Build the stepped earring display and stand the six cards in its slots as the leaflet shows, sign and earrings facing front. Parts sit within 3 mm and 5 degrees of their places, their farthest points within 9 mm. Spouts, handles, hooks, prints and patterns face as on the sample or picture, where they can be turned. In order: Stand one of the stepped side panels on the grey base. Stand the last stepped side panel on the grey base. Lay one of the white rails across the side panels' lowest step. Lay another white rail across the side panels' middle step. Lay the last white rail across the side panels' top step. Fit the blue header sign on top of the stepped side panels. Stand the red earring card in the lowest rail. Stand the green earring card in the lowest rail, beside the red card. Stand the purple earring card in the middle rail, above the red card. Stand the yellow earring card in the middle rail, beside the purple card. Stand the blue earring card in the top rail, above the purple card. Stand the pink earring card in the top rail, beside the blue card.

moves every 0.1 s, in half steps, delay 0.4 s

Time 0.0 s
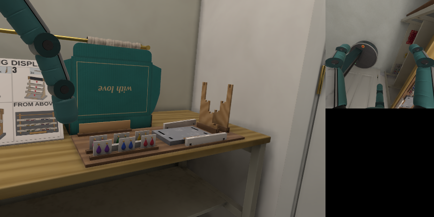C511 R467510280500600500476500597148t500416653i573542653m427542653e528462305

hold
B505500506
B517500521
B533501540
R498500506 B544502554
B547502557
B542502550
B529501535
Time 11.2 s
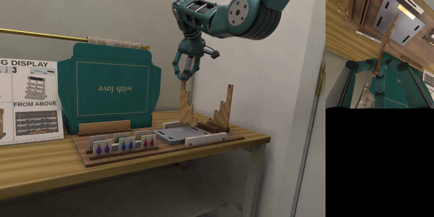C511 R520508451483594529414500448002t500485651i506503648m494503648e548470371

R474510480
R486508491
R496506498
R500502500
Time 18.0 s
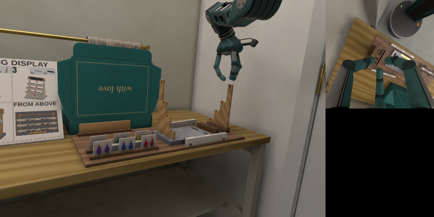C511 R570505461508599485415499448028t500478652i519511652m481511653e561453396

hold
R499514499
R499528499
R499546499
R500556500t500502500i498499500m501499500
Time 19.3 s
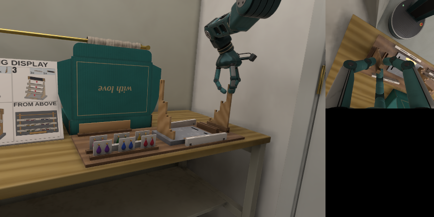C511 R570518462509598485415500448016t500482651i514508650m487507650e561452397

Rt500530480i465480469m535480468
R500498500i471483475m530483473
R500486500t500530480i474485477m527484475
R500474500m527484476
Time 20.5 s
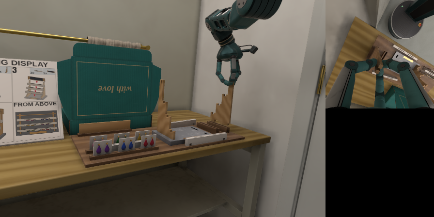C511 R570511462509598485415500448002t500485650i506503647m494503648e561453396

R497498500503504500500
R499496501503510500500
R497496503503518497500
R496496504503524497500
R493496504507530499500
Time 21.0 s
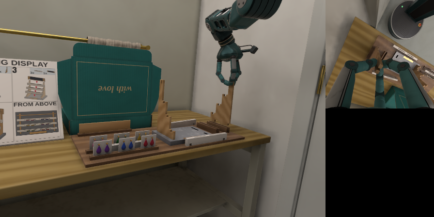C511 R570511462509598485415500448002t500485650i506503647m494503648e561453396

R493496507509536498500
R493498507511538498500
R491496505514538498500
R493498504516536499500
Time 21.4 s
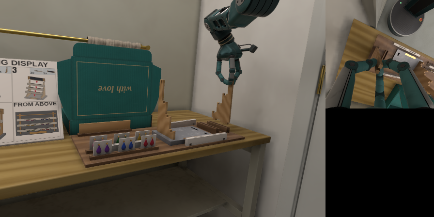C511 R570510462508599486409502458002t500485650i506503647m494503648e560451398

R491496505517536501500
R493498504517536504500
R493498504518536502500
R496500504520534504500
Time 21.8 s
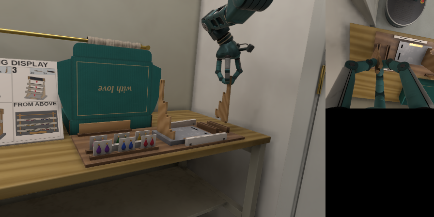C511 R568510464507599492401505484002t500485650i506503647m494503648e559447401

R493500504521532505500i473484474
R493500504522532507500
R493498504522532510500
R493498501522532510500
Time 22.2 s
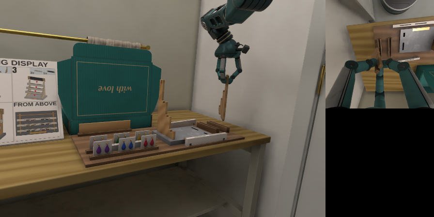C511 R566509465505600504401504511002t500485650i506503647m494503648e559447400

R494498503523532511500
R491500502522530512500
R493500504522530512500
R493500504522528515500
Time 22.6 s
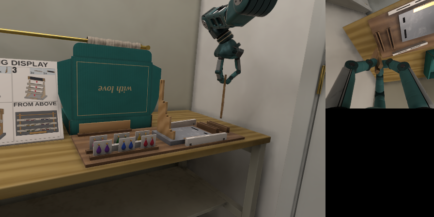C511 R565509466503598518406496534002t500485650i506503647m494503648e559452397

R491500502523528517500
R491500502522530518500
R490500504520530519500
R491500505517528522500
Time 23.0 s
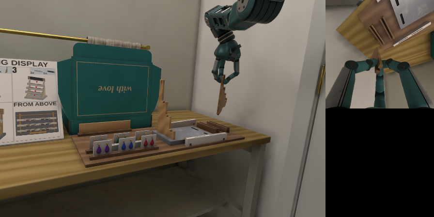C511 R563509467501594534417482552002t500485650i506503647m494503648e561457392

R491500502517528522500
R491498502516528523500
R491500502511528525500
R490498504507528526500
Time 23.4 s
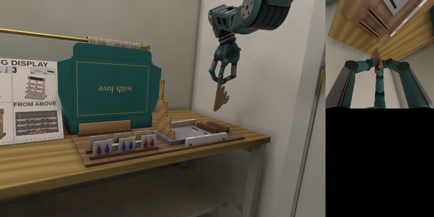C511 R561508469498587548433463564002t500485650i506503647m494503648e562462388

R488500505506530527500
R487500504503530527500
R489500502500530527500
R489498502496528525500
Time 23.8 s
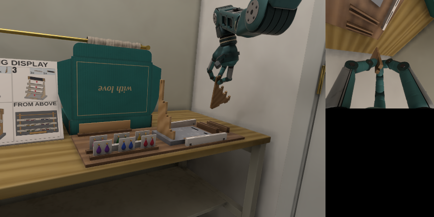C511 R559508470495581558454446571002t500485650i506503647m494503648e564465384

R487498504492528526500
R487498504487528525500
R487498504486528523500
R489498502482528522500
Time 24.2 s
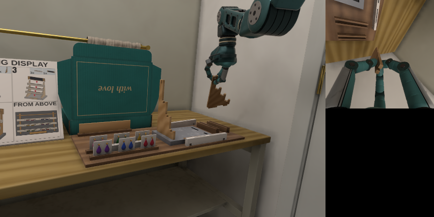C511 R557508470492578562482438577002t500485650i506503647m494503648e566465384

R487498501481528520500
R486498499478528517500
R486498499477528516500
R486498499477528516500
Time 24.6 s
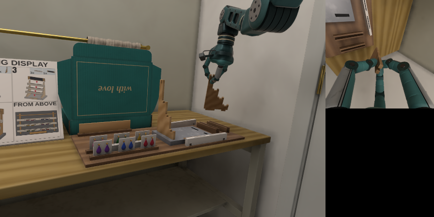C511 R554508471491581558506442582002t500485650i506503647m494503648e567462388

R487498498477530513500
R486498496475530511500
R485498495474530510500
R483500493475530509500
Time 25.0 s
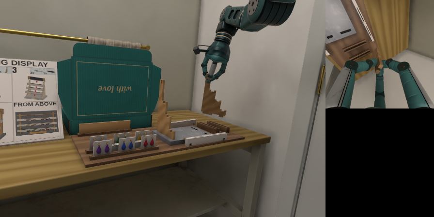C511 R551508471490588546533460585002t500485650i506503647m494503648e568456394

R482500492477530507500
R481500488480532507500
R478500485481534506500
R477502478484534506500
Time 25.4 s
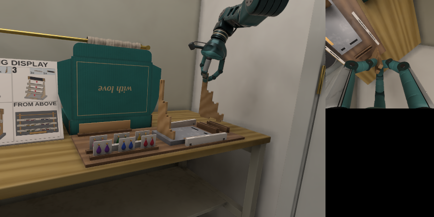C511 R548508470491595531554478581002t500485650i506503647m494503648e568449400

R473502470488534505500
R472506463493528504500
R471510462496520504500
R480510472
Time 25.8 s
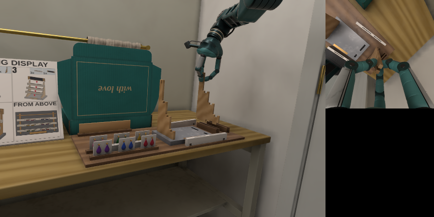C511 R544508467492598518572493569002t500485650i506503647m494503648e567445403

R491510484500504500500
R497506494
hold
hold
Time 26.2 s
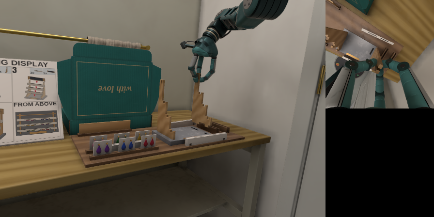C511 R539509460492599514585500553002t500485650i506503647m494503648e565454396

hold
hold
R500504497
R500508497
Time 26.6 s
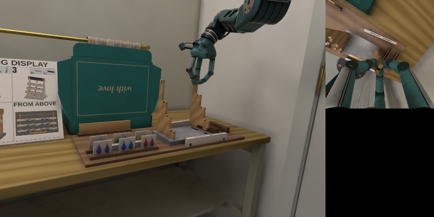C511 R537511458492599514586500551002t500485650i506503647m494503648e565457393

R500510494500500497500
R500510494500498497500
hold
hold
hold
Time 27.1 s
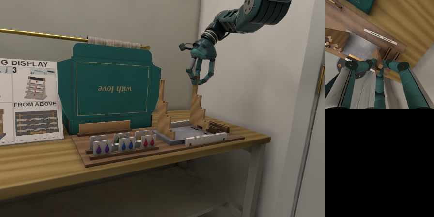C511 R537512457492599514586500551002t500485650i506503647m494503648e565457393

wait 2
R500502500
hold
R501504499
R501508499
R501512499
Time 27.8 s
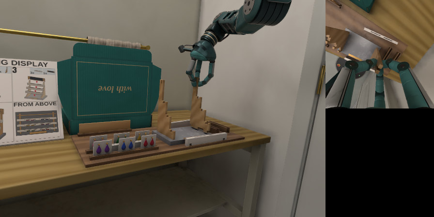C511 R538513457493599514585498552002t500485650i506503647m494503648e565457393

R500512500
R500512500
R500514497
R502516496
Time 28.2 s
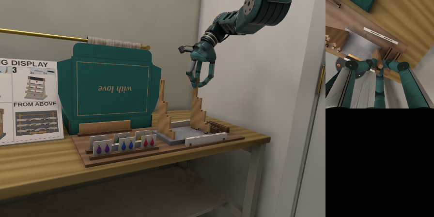C511 R538514457493599514585498552002t500485650i506503647m494503648e565458392

R503518495
R505518493
R503520492
R503524492
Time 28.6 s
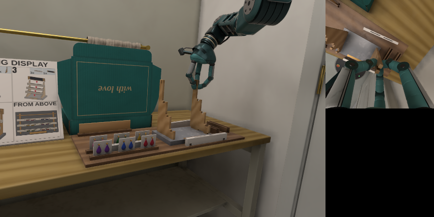C511 R538516457493599514585498552002t500485650i506503647m495503648e565457393

hold
hold
R502512496499500499500
R500502500500500500500t500522487i479488482m522487481
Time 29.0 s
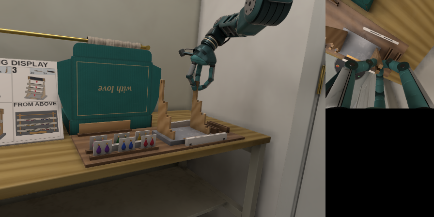C511 R538517457493599515585498552002t500485650i506503647m495503647e565458392

R499500501t500508496i492495495m508495495
Rt500499500i501500500m499500500
Rt500499500
Rt500499500i501501500m499501500
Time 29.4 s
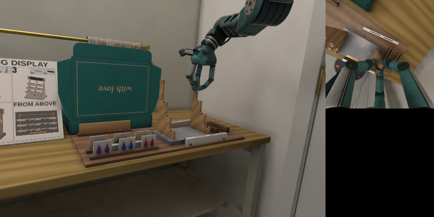C511 R538517456493599515585498552002t500485650i506503647m495503647e565458392

Rt500499500i501501500m499501500
hold
hold
R500498500t500500499m499500499
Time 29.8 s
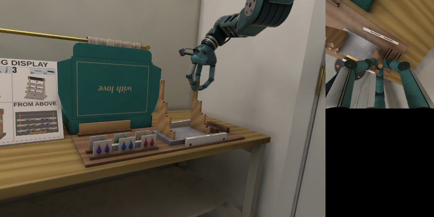C511 R538517457492599515585499552006t500483650i507504648m493504648e565459392

R500488500i501500499
R500474500t500500499
R500452500
R500438497503500500500
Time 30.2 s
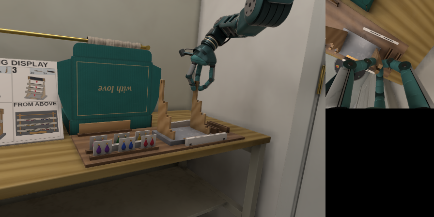C511 R538517457493599515585498552008t500481651i508505648m492505648e565459392

R505452482515496502500
R509480462528490507500t500499501i504502502m496502502
R516506446534486507500t500499502i507504504m493504504
R518520436535484506500t500498502i508505504m492505504
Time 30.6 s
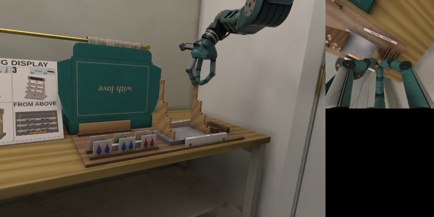C511 R538510457493599515585498552009t500481650i509505647m491505647e565459392

R520538426531480502500i506504503m493504503
R521554419524474497500t500498501i504502502
R521572422515470492500
R516584431506470489500i502501501m498501501
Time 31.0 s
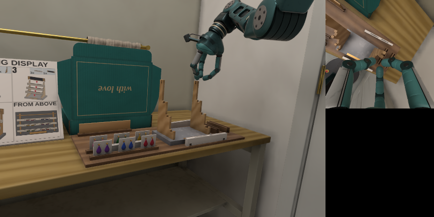C511 R540506449487593534581491557017t500480651i513508649m487507650e567468380

R511590450492472485500
R509592465481474485500
R505592479477478486500
R505590485478482488500
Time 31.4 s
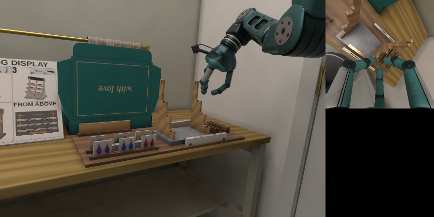C511 R544516435482588545571480568025t500478652i518510652m482510652e571479358

R502576490485488492500
R502560493
R502538496499498499500
R501520499
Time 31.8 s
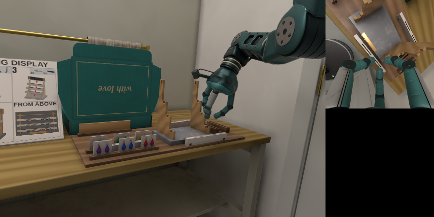C511 R546538426484594531554482583027t500478652i519511652m481511652e570480356

R499508501
hold
hold
hold
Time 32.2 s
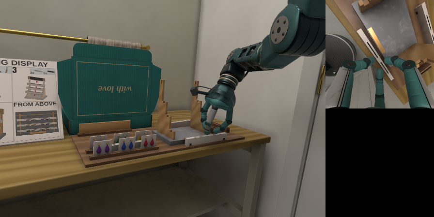C511 R546549424485595526549485586027t500478652i519511652m481511652e570478360

hold
R500514500
R499528501
R499532501
R500526500
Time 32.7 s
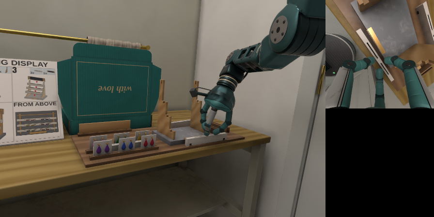C511 R546550425485596526550485586027t500478652i519511652m481511652e570478361

R501516499
R504506496t500502500i499499500m501499500
R505504493t500507497i491495496m510494496
R503506495t500515493i480489489m520489489
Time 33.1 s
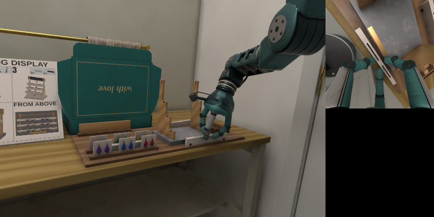C511 R546554425485596525550485586027t500478652i519511652m481511652e569478362

R502506496t500519490i474485484m525486484
Rt500511495i483490491m516491491
Rt500507497i484491492m511493493
Rt500513493i476486484m519489486
